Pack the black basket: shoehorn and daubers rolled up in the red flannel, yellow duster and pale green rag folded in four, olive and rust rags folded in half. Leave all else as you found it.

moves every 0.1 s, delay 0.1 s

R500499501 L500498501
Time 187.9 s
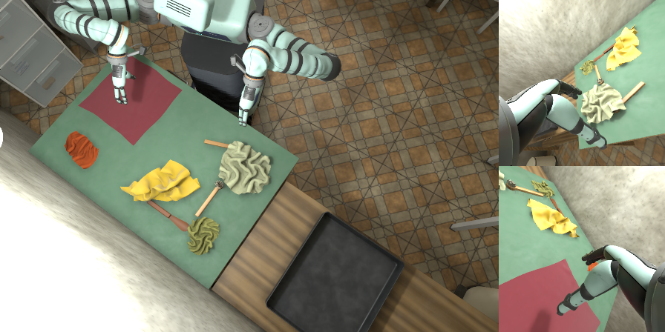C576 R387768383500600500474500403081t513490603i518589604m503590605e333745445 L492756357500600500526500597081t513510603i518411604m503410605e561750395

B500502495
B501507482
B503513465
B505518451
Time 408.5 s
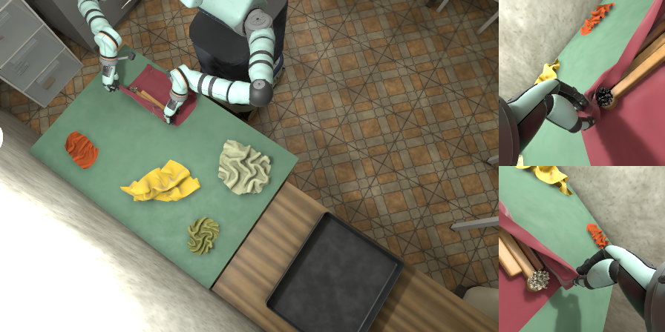C576 R363799402500600500458500409000t510534605i518540605m505544605e339767490 L419809374500600500557500582022t512478604i518444606m503444605e505753373

L501503501
hold
Li500500499
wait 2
Lt500500501
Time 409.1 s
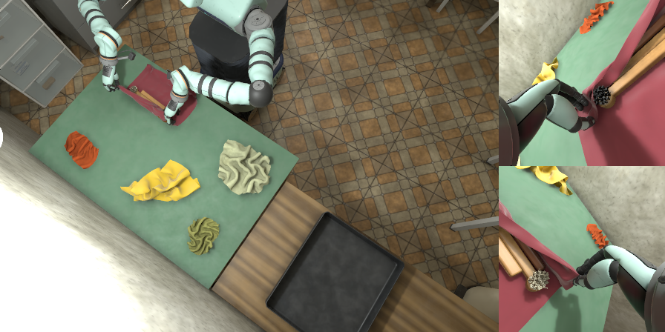C576 R363799402500600500458500409000t510534605i518540605m505544605e339767489 L419810374500600500557500582021t512478604i518444605m504444605e505754373

Lt501499500m500501500
Lt501488497i499507498m500505498
L500499500t503476491i499515495m500509497
Lt504470486i499520492m500511495
L500498500i499516494m500509497
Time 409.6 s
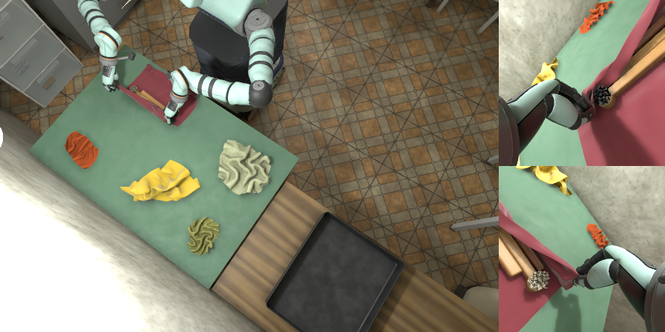C576 R363799402500600500458500409000t510534605i518540605m505544605e339767489 L419810374500600500557500582000t514460598i517454602m504452602e504754373

L500498500t502486493m500506498
Lt502488494i500513494m500504499
L500499500t503486493i501515493m500505499
Lt500510507i503498503m500499504
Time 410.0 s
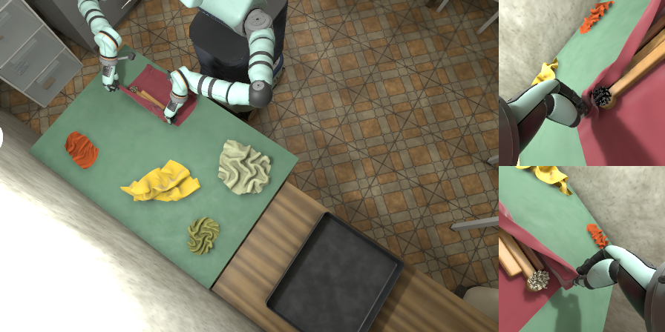C576 R363799402500600500458500409000t510534605i518539605m505544605e339767490 L419810374500600500557500582000t513457598i517454603m503456602e504754372

Lt500509507
Lt500507505i498500501m500501502
L501499500t500500502i499504500m500504500
Lt500496500m500505500
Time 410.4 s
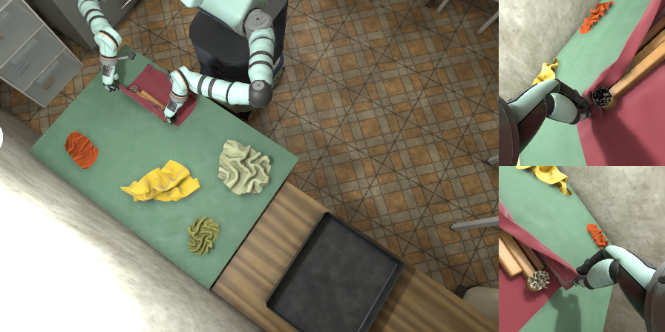C576 R363799402500600500458500409000t510534605i518539605m505544605e339767490 L419810374499600500557500582000t512465604i518455605m503457605e504754373

L501499501i500504500m500505500
L501499501t500495499i500505499m500504500
Li500506498
L500498501t501493499i500505499
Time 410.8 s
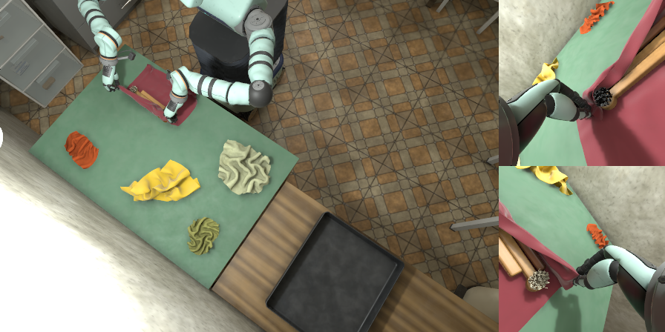C576 R363799402500600500458500409000t510534605i518539605m505544605e339767489 L419810374499600500557500582000t512464605i518457606m503460606e504754373

Lt502482493i498511495m501507496
L501497501t504470484i497519490m502511493
L501496500t505463479i497524487m502513492
L500494500
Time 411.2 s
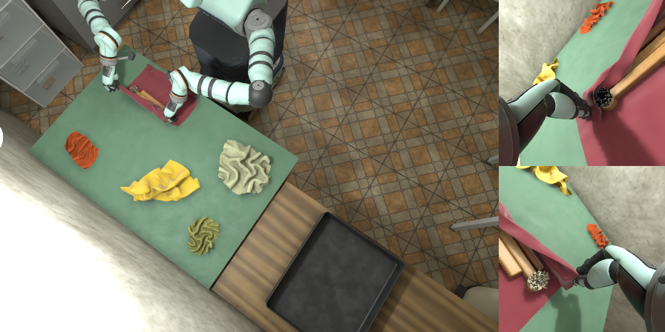C576 R363799402500600500458500409000t510534605i518539605m505544605e339767489 L419809374500600500557500582000t511459604i518459605m503461605e504754373

L499493500
L499493499t506469482
L500492499t506470481
L500490499
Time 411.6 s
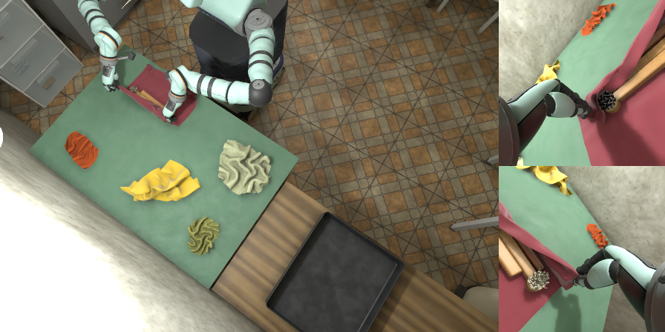C576 R363799402500600500458500409000t510534605i518539605m505544605e339767490 L418807373500600500557500582000t511457604i518460605m503461605e504753373

L499490499t501506501i500498501m500497500
L499491499
hold
Lt501501499i500502499
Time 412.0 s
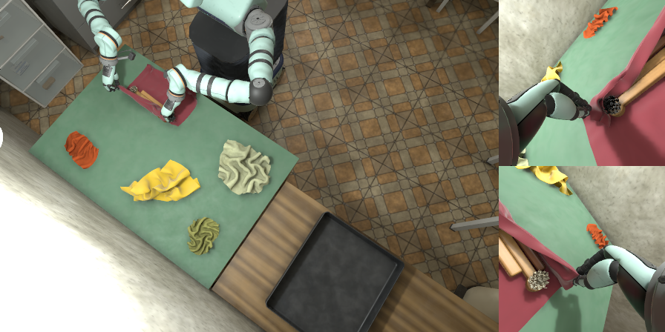C576 R363799402500600500458500409000t510534605i518539605m505544605e339767490 L418804372500600500557500582000t512461604i519456606m503460605e504751373

Lt501499499i500504499m500499500
Lt501498499
Lt500500499
Lt500501500i499502500
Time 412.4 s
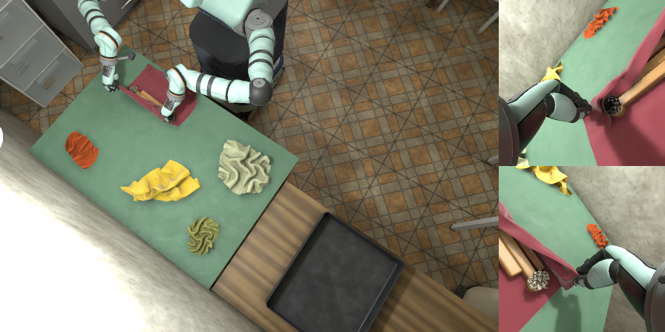C576 R363799402500600500458500409000t510534605i518539605m505544605e339767490 L418804372500600500557500582000t512460603i519457606m503460605e504751373

Lt500502500i499501500m500499501
Lt500501500i500501500
hold
hold
hold
Lm499498501
hold
Lt499501500
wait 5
Ri496478487
Lt499501499i501500500
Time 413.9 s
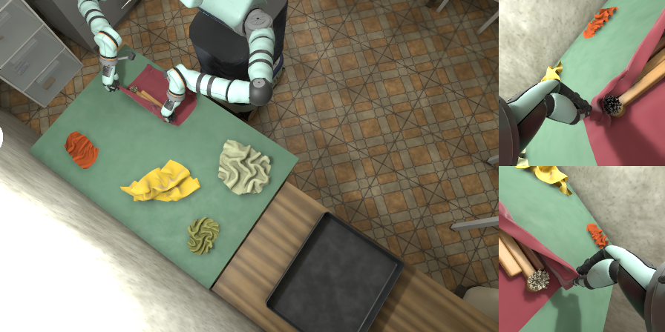C576 R363799402500600500458500409000t510534605i518539605m505544605e339767489 L418804372500600500557500582000t511462603i519458605m502460605e504751373

hold
Lt499500499
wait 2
Li499500500m500499500
hold
L501497501
R500494503 L500493502t499507502i501495502m499494501
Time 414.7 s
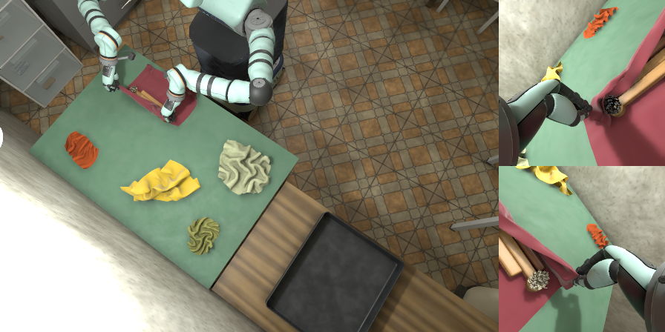C576 R363799402500600500458500409000t510534605i518539605m505544605e339767490 L418804372500600500557500582000t511462602i520458605m502458606e504751373

R499490505 L499488504t499520503i502483503m499482502
R499488507 L498485505t500527502i501474502m499475502
R499487507 L497484505t501522500i501477500m500480499
R499488507 L497484506i499484499m502489498
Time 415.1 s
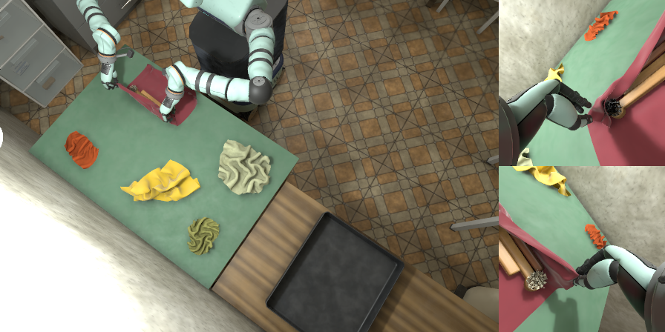C576 R362796404500600500458500409000t510534605i518539605m505544605e338765492 L417799374500600500557500582029t510482604i521442609m501439608e503749374

R499489506 L496485508t501505500i498490498
R500491505 L494488510500503499500i498497498
R500493504 L492491511500505500500
R500495503 L491494512500506500500t501499500i499502499
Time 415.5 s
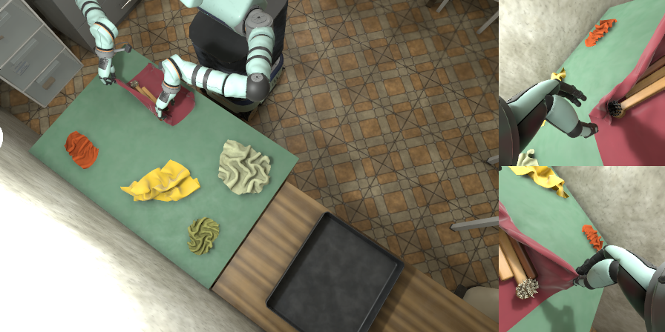C576 R361792406500600500458500409000t510534605i518539605m505544605e338763493 L414794377500600500560500580046t511490604i519431606m503432606e500746375

R501496503 L491495513500506500500i499501499
L491495513500505500500t501499500
R501497502 L491495512500505500500
R501497502 L491496513500506500500
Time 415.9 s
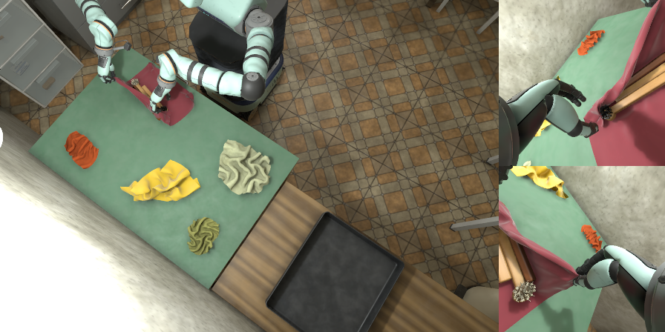C576 R361791407500600500458500409000t510534605i518539605m505544605e338763494 L410792382500600500566500575045t512489604i518432605m503432606e496745376

R501497502 L492496512500505501500
L496497507500503501500
hold
L501498501
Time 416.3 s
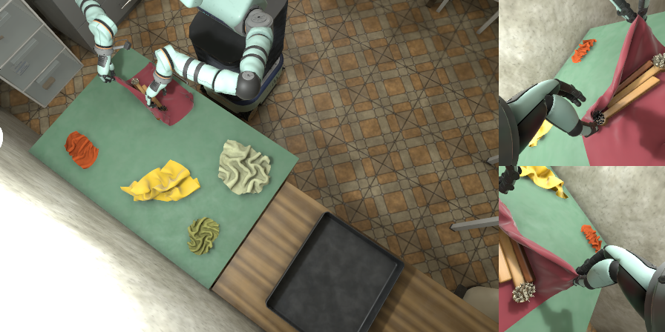C576 R361791407500600500458500409000t510534605i518539605m505544605e338762494 L407792386500600500571500571044t512489604i518432605m503432606e494746376

R501498501
hold
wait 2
L505503499496497503500t501495500i500505500m500506499
L510507497492495507500
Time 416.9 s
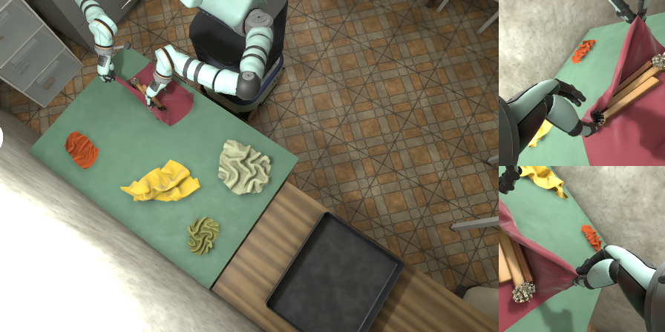C576 R361791408500600500458500409000t510534605i518539605m505544605e338762494 L407792386499600499570501571044t512489604i518432605m503432606e495746376

L511508497490494508500i500505500m500505500
L511508498490494508500t500496500i500505500m500504500
L511508498491494508500i500505500m500504500
L511508498491494507500t500497500
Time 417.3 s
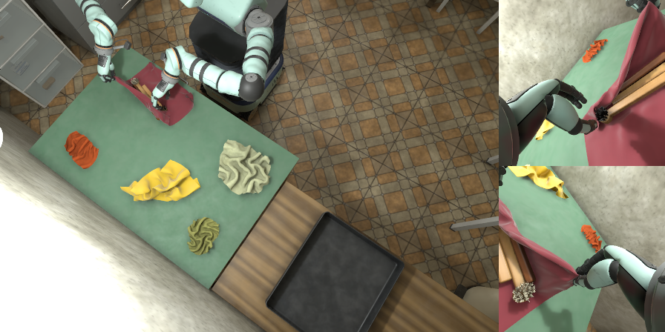C576 R361791408500600500458500409000t510534605i518539605m505544605e338762494 L411796384488598484562520576032t513484604i518439605m503439605e498748375

L510509498491494507500t500497500
L508510498492496507500t500497500i500502500
L505512498493498505500t501486497i500509498m500505499
L503512499495499503500t500499500i500501500m501500500
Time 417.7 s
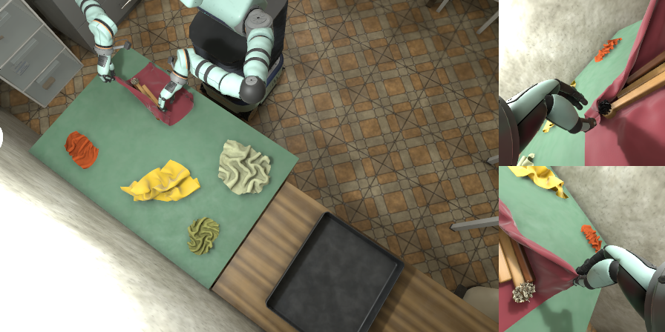C576 R361791408500600500458500409000t510534605i518539605m505544605e338762494 L415800382479593471554536576025t513480604i518443605m503441605e498752373

L502512499496500502500t501490498i500506498m500504499
L502512499497500502500t499505502i500495501m500498501e497510498
L501511499e496508499
L500508499
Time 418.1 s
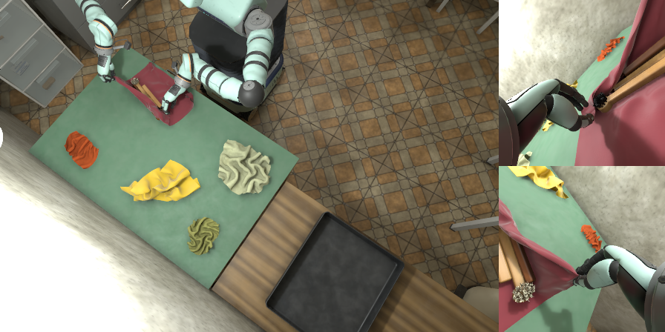C576 R361791407500600500458500409000t510534605i518539605m505544605e338763494 L415806381476591466552542574018t513475604i518445604m503443605e497755373

L500503500t500503500
hold
hold
hold
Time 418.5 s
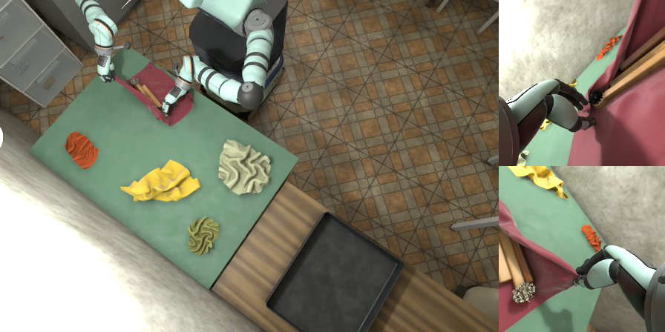C576 R361791408500600500458500409000t510534605i518539605m505544605e338763494 L415808381476591466552542574024t513479604i518442605m503442605e497756373

L499499498
L497498496
L497498496
L497499496
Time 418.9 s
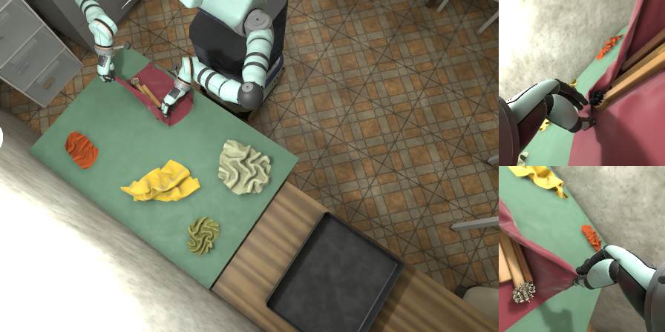C576 R361791407500600500458500409000t510534605i518539605m505544605e338763494 L414808379476591466552542574025t513479604i518442605m503442605e497756372

L497499495
L497498496
L497498496
L497498496
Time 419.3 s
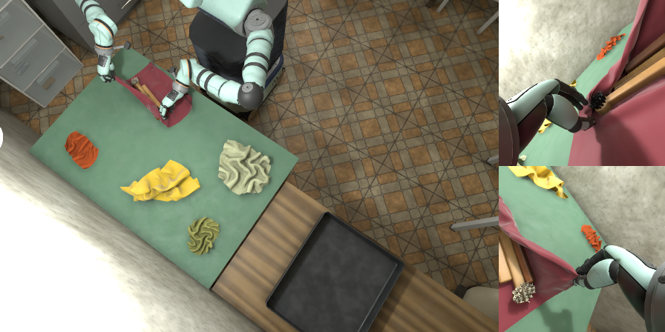C576 R361791407500600500458500409000t510534605i518539605m505544605e338763494 L412808377476591466552542575025t513479604i518442605m503442605e497757372

L499498498
hold
hold
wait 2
L500499499502500499500t500495500i500505500m500505500
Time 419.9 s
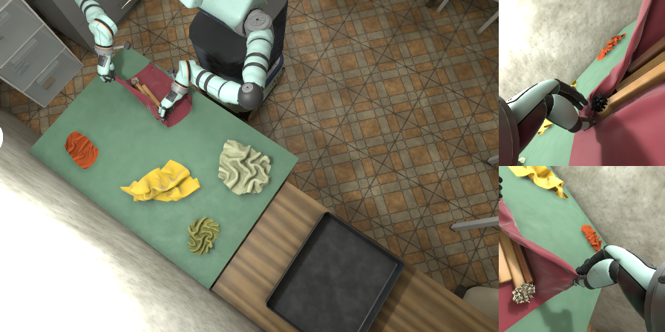C576 R361791408500600500458500409000t510534605i518539605m505544605e338763494 L411808376476591466552542574025t513479604i518442605m503442605e497757372

L500500499504500497500
L499499499506500496500i500505500m500505500
L499499499506500496500t500496500i500505500m500505500
L500499498506500496500t500496500i500505500m500505500
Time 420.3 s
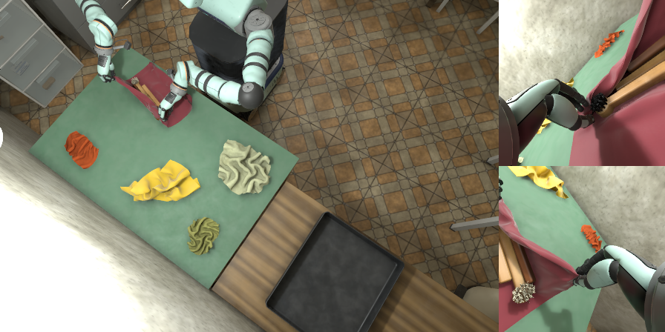C576 R361791407500600500458500409000t510534605i518539605m505544605e338763494 L411809376480594472554534577015t513475604i518447605m503447605e497756373

L500499498506500496500i500505500m500505500
L499499499506500496500t500496500i500505500m500506500
L499499499506500496500t500496500i500505500m500506500e496496502
Lt500496500i500506500m500506500
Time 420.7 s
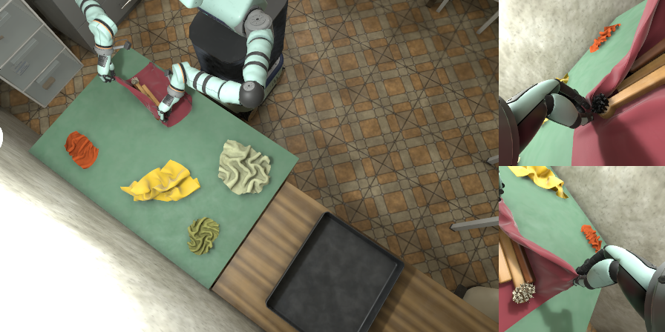C576 R361791407500600500458500409000t510534605i518539605m505544605e338762494 L411809375487597481556523580005t513470604i518453606m503453606e497754373

L501498501501500499500t500496500i500506499m500506499
Lt500496500i500506498m500506499
Lt500495500i500506498
Lt500493500
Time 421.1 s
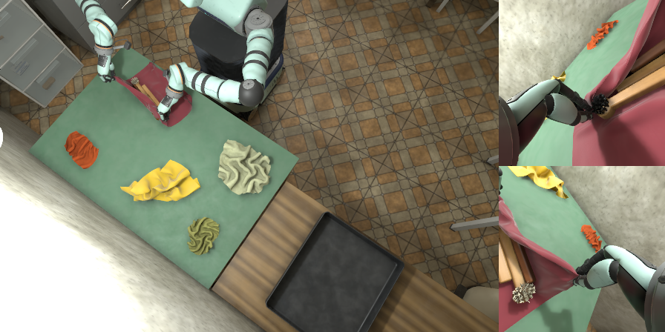C576 R361791408500600500458500409000t510534605i518539605m505544605e338762494 L411809375488598483556520580000t513469605i518458605m503460605e497753373

Lt501491497i499504499m501503499
L501498500t502477490i498513494m501508496
R500501500 L501495499501500500500t504466481i497521489m502512493
R500503499 L502492497501500499500t505466480i497524487m502512493
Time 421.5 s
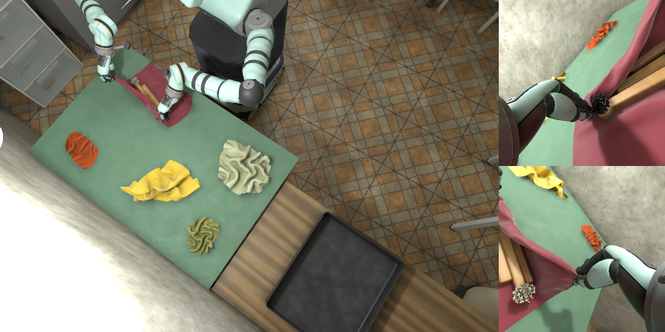C576 R361791407500600500458500409000t510534605i518539605m505544605e338763494 L411809375488598483556520580000t512461604i517460605m503463605e497753373

R499504498 L502490496501500499500t506471482
R499505497 L502489496502500499500
R499504498 L501489496502500499500
R498502498 L501489495502500499500
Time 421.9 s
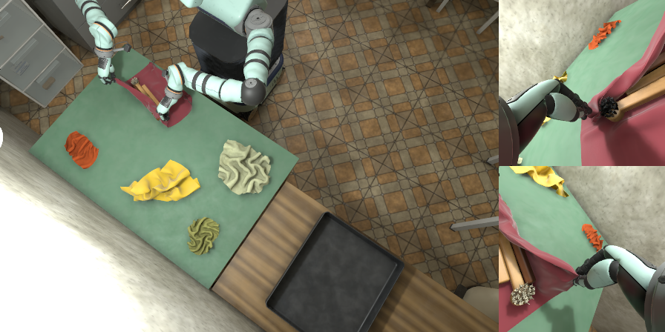C576 R361794406500600500458500409000t510534605i518539604m505544605e338764494 L411805373490599486556517581000t511459603i518463604m503463605e499751373

R498501498 L500490494503500498500t501505502i500495502m500495501
R499502498 L500491493503500498500
R499502497 L500491493502500498500
R499502497 L500490494502500499500t501503500i500499500m500498500
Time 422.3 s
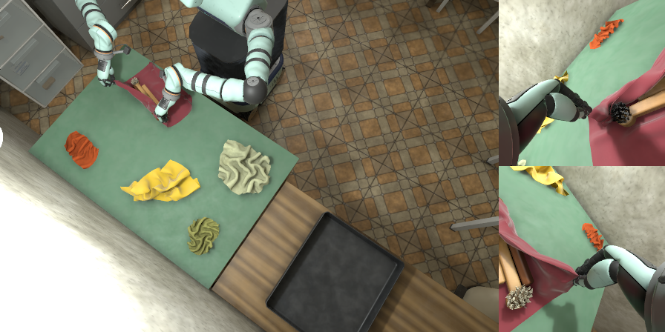C576 R360795405500600500458500409000t510534605i518539604m505544605e338765493 L411802370493599490557512581000t511460603i518459605m503460605e500750374

R498502497 L499490494502500499500t501501500i501501500m500499500
R499501498 L500491494502500499500t500502500
R500500499 L500494497501500499500t500503500i501499500
Lt499504500i501499500m500498501
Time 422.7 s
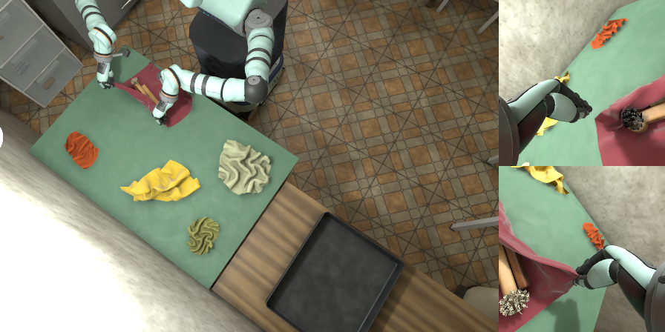C576 R359797403500600500458500409000t510534605i518539604m505544605e338766492 L411798367495600493557509582000t511459603i519459605m503460605e500749374

Lt499503500
Lt499501500m499499501
L501498501t499502500m499498501
R499499499500498500500 L498496505500501500500t498510502i501494502m499492502
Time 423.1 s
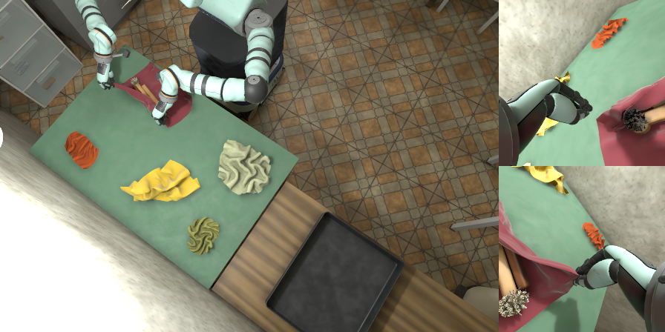C576 R359797403500600500458500409000t510534605i518539604m505544605e338766492 L411798367495600493557509582000t512460602i520459605m503460605e500749374

R498500497500495500500 L494493509501502499500t498524502i502481504m498479503
R496501496500493500500 L489491514502502498500t499532502i501471502m499472502
R495503495500492500500 L487490517502503498500t500526500i500479500m500478500
R495503494499491500500 L486489518502503498500i499489498m502487498
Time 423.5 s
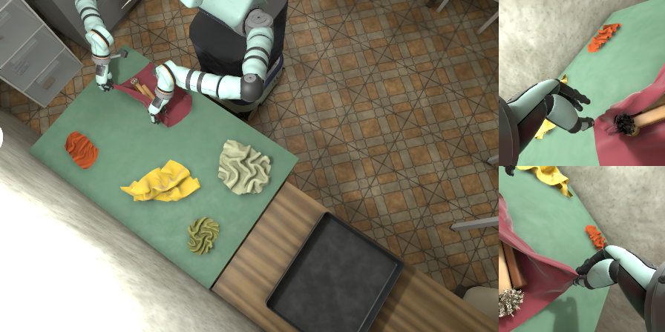C576 R357798401500600500467500406000t510534605i518539604m505544605e338769492 L406795372497600495560505580040t510487604i521436609m501434607e495747375

R495503493499490500500 L486488519503503499500t501506500i498492498
R495504493500490500500 L485488520503503499500i498494497
R495504493500491501500 L485490520502503498500i498496498
R495504493500491501500 L486493520501503499500t501499500i499499499
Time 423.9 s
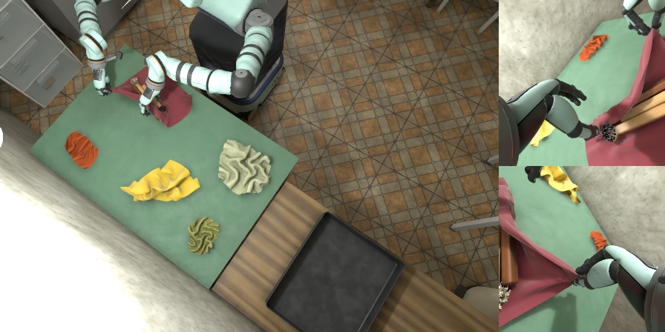C576 R354800398500600500481500402000t509534605i518538604m505544606e338772491 L399791381500600499564500577052t511494604i519429606m503429606e487744378

R496503493500490500500 L487495521501502500500
R497503493500490500500 L487497522t502499501i499501500
R497504494499490500500 L486498522500502500500
R497505494499490500500 L487498522
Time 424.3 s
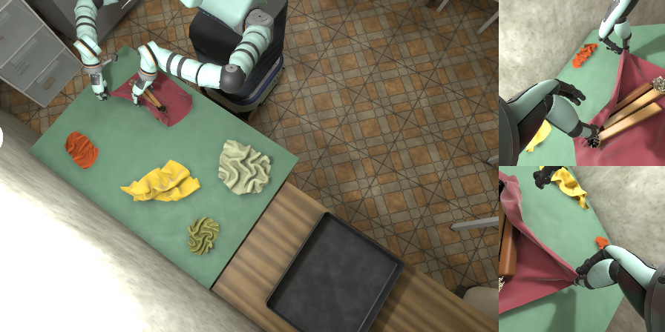C576 R352803394500600500497500400000t509534605i518538604m505544606e339775489 L393790390501600500566500575051t513493605i518429606m503429606e479742381

R497505493500491500500 L487498523500501501500t500499500
R497504493500491501500 L487498522500501501500
R498504494500491501500 L488499521500502500500
R498503495500492500500 L490499519
